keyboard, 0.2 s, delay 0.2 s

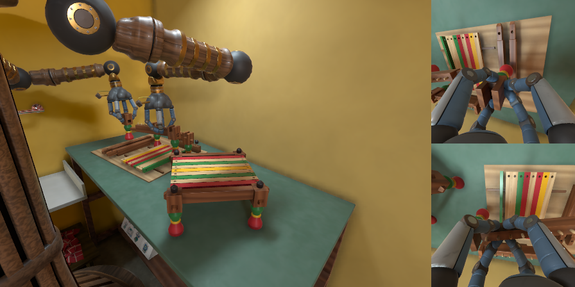R -256 324 990, 6 100 -3, -18 4 98, 24, tips 0 -23 175, 20 -7 175, -4 21 175, -20 7 175. L -509 328 1171, 21 96 -17, -98 19 -12, 28, tips 0 15 172, 32 6 176, -10 -32 175, -10 4 169. Base. Camera 517, 1 37 93, 100 -3 0

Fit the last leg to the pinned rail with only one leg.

R> d1 r1 x15 middle 1 0 -1 L> d11 s8 x15
